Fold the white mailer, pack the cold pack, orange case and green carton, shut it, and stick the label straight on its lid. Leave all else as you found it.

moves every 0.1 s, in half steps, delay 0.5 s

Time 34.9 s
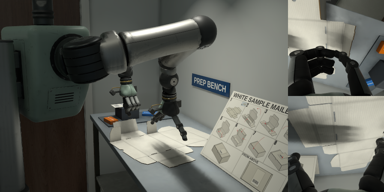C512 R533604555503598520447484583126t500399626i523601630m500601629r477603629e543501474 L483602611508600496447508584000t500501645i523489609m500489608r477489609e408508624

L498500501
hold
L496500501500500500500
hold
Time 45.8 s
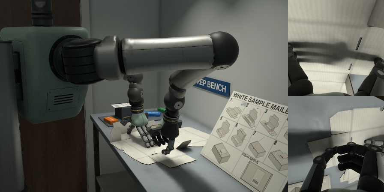C512 R516620530486595527447469579000t500500645i523511608m500512609r477511608e549515448 L495629593508600504445501583126t500603624i523397628m500398629r477397629e431520616

R486500523
R491500513t500499501 Lm500499499
hold
Rt500502500
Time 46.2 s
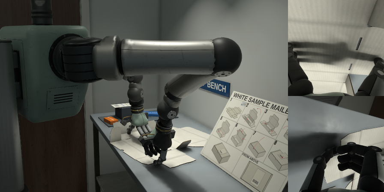C512 R510626522483595525447470579000t500500644i523511608m500512609r477511608e549518447 L495629593508600504445502583126t500603624i523398628m500398629r477397629e431520616

hold
Rt500503500
R496502507501500502500
R496494507t500504500
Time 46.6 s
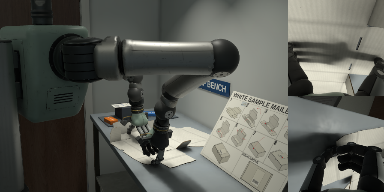C512 R509625526484595525447470579000t500498645i523511608m500512609r477511608e549518450 L495629593508600504445501583126t500603624i523397628m500398629r477397629e431520616

R494484508 Lt500490507
R494474508t500505498
R493464510t500506498 Li500514509
R488460516e498474509
R485460521t500507497e497472518 Lt500490507
R481462528t500509495 Lt500490508
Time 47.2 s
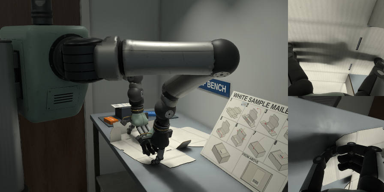C512 R508624526483595525448470580000t500496648i523511608m500512609r477511608e549517450 L495629593508600504445501583126t500603624i523397628m500398628r477397629e431520616

R475466534t500510494
R469474544t500509496
R466484547t500507496
R466496547
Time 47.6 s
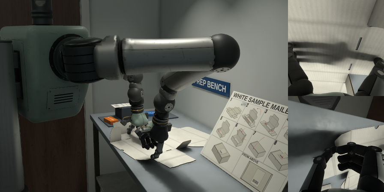C512 R507616528483595525447470580000t500495648i523511608m500512609r477511608e548512451 L495629593508600504445501583126t500603624i523397628m500398628r477397629e431520616

R468504547t500501499
R473510543t500496502e486504558
R474518541t500494503
R477528536
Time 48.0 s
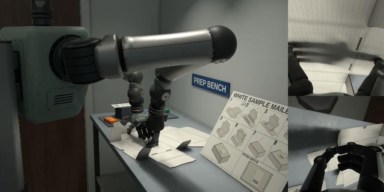C512 R503610535483595526447469579000t500504643i523511608m500512609r477511608e547509459 L495629593508600504445502583126t500603624i523397628m500398628r477397629e431520616

R482536530
R489540520
R493542510
R497534505 Lt500489509
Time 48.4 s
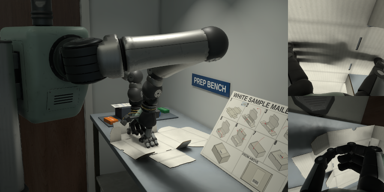C512 R496611544483595525447470580000t500505643i523511608m500512609r477511608e545510472 L495629593508600504445502583126t500603624i523397628m500398628r477397629e431520616

R501524502
R502512499
R503498495
R510466485e506472479 Lt500488509i500515510
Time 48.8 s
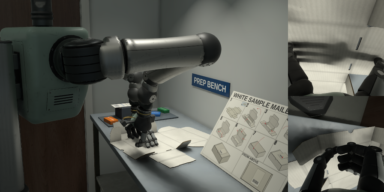C512 R492619550483595525448469579000t500501645i523511608m500512609r477511608e543517478 L495629593508600504445501583126t500603624i523397628m500398628r477397629e431520616

R521436471e511450459
R534430453e516448433
R551442439e517458414
R570476440496500499500 Li500515510
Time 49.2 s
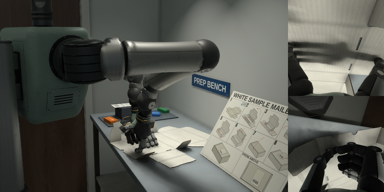C512 R492623550483595526447469579000t500500645i523511608m500512609r477511608e543519478 L495629593508600503445502583126t500603624i523397628m500398628r477397629e431520616

R585510450495498497500
R592530459493498496500 Lt500488509
R593536462493500496500
R591538463493502496500e503508466
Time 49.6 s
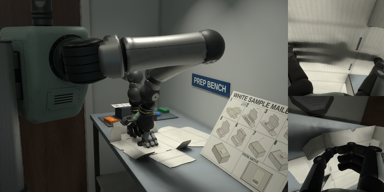C512 R498611542483595526447469579000t500500645i523511608m500512609r477511608e546509464 L495629593508600504445501583126t500603624i523397628m500398628r477397629e431520616

R591538463494500495500e502504470
R591534463494500495500
R586534465494500495500
R552534479
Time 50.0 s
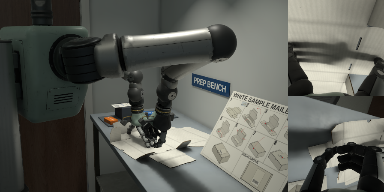C512 R516613531485596522446473580000t500500645i523511608m500512609r477511608e548510451 L495629593508600504445501583126t500603624i523397628m500398628r477397629e431520616

R518528499
R492516517
R483504526
R485500521 Li500516511
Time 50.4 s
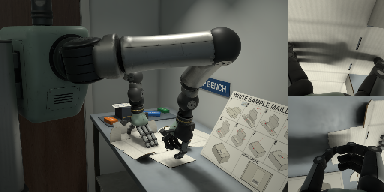C512 R536621522488598518446478581000t500500645i523511608m500512609r477511608e548512445 L495629593508600504445501583126t500603624i523397628m500398628r477397629e431520616

R491498513t500499501
R495492510 Lt500487510
R494482508
R494474508
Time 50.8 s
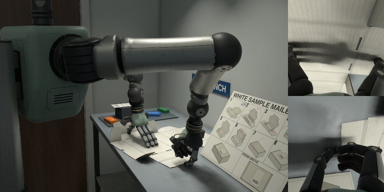C512 R539626523489598517446479581000t500501644i523511608m500512609r477511608e549514448 L495629593508600504445501583126t500603624i523397628m500398628r477397629e431520616

R495466510t500503499e498476501
R491462513t500504498
R487462518t500505497
R483464528t500506497 Li500517511
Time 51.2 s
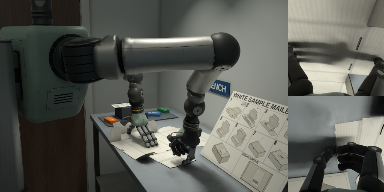C512 R538624524489598517446480581000t500498646i523511608m500512609r477511608e548513449 L495629593508600504445501583126t500603624i523397628m500398628r477397629e431520616

R477468534t500508496
R471472542t500509495
R468480547t500510495
R465496552501500502500t500510495 Lm500501500
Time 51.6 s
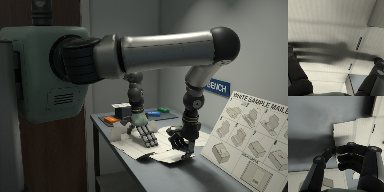C512 R537617526489598517446480581000t500496647i523511608m500512609r477511608e548509449 L495629593508600504445501583126t500603624i523397628m500398628r477397629e431520616

R465508550t500508497e494502552 Lm500500499
R469516544 Lm500499500
R474518539t500498502 Lm500499499
R480522531t500495503
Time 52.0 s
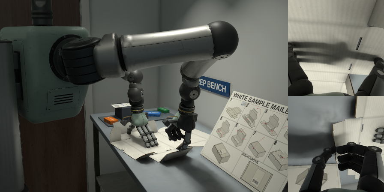C512 R533610532489598517446480581000t500497646i523511608m500512609r477511608e547506455 L495629593508600504445501583126t500603624i523397628m500398628r477397629e431520616

R486522523t500494503 Li500517511
R493518510
R502506499 Lt500486511
R513490482
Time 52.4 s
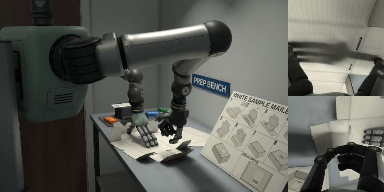C512 R527612542488598517446480581000t500506642i523511608m500512609r477511608e546507465 L495629593508600504445501583126t500603624i523397628m500397628r477397629e431520616

R525472464
R532460453
R534452451e502464443
R528444459e498462451
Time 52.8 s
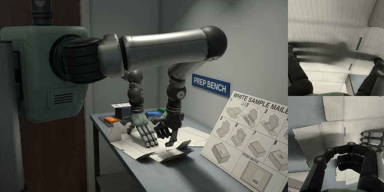C512 R524616545489598517446479582000t500501645i523511608m500512609r477511608e546510468 L495629593508600504445501583126t500603624i523397628m500398628r477397629e431520616

R521440471
R512460484
hold
R501500502
